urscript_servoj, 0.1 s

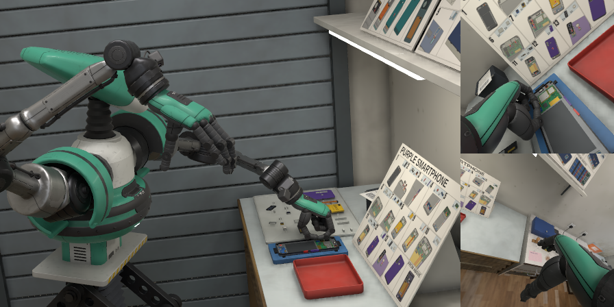R joints 20 118 20 94 -65 83 -167, 414 -413 1301, 0 0 -100, 100 0 0, 96, tips 15 -12 123, 21 106 124, 4 106 125, -13 107 122, -28 104 102. L joints 47 67 -55 117 36 -70 66, 503 278 867, 1 0 -100, -97 -24 -1, 0, tips 18 -40 106, 20 -50 107, 7 -44 67, -10 -42 59, -22 -40 54. Torso joints 256. Base. Camera 797 -1554 1650, -26 93 -27, 96 25 -9
servoj([0.3493, 2.0522, 0.3562, 1.6410, -1.1356, 1.4548, -2.9144]) # right
rq_move(0) # right
set_thumb([0.015, -0.012, 0.123]) # right
set_index([0.021, 0.106, 0.124]) # right
set_middle([0.004, 0.106, 0.125]) # right
set_ring([-0.013, 0.107, 0.122]) # right
set_little([-0.028, 0.104, 0.102]) # right
servoj([0.8288, 1.1648, -0.9619, 2.0431, 0.6208, -1.2187, 1.1519]) # left
rq_move(255) # left
set_thumb([0.018, -0.040, 0.106]) # left
set_index([0.020, -0.050, 0.107]) # left
set_middle([0.007, -0.044, 0.067]) # left
set_ring([-0.010, -0.042, 0.059]) # left
set_little([-0.022, -0.040, 0.054]) # left
set_torso([0.256])
set_base([0.000, 0.000, 0.0000])

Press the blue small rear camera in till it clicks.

servoj([0.3462, 2.0540, 0.3575, 1.6388, -1.1343, 1.4538, -2.9152]) # right
servoj([0.8289, 1.1620, -0.9638, 2.0418, 0.6203, -1.2209, 1.1512]) # left
set_thumb([0.018, -0.043, 0.104]) # left
set_index([0.020, -0.047, 0.106]) # left
set_middle([0.007, -0.044, 0.065]) # left
set_ring([-0.010, -0.043, 0.058]) # left
set_little([-0.022, -0.041, 0.053]) # left
set_base([0.000, 0.000, -0.0002])
